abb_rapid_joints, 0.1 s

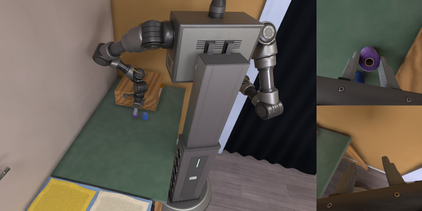R joints -33 14 -3 133 -13 -54 16, 341 -249 188, 68 13 -72, 20 -98 2, 50. L joints 51 44 -121 115 -54 -53 -125, 234 334 54, 3 17 -98, 98 -20 0, 36. Torso joints 941. Base. Camera -757 387 969, 74 -16 -65, -16 -99 6
T_ROB_R: MoveAbsJ [-32.6,14.0,-2.9,133.5,-13.2,-54.2,16.2], vmax, fine, tool0;
T_ROB_R: g_MoveTo 49.7;
T_ROB_L: MoveAbsJ [51.4,43.6,-120.6,114.7,-54.0,-53.4,-124.5], vmax, fine, tool0;
T_ROB_L: g_MoveTo 36.2;
Set_torso [940.9];
Set_base [0.0,0.0,0.0];

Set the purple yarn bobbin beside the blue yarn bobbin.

T_ROB_L: MoveAbsJ [50.7,43.3,-120.7,113.6,-52.5,-53.4,-125.8], vmax, fine, tool0;
T_ROB_L: g_MoveTo 26.3;
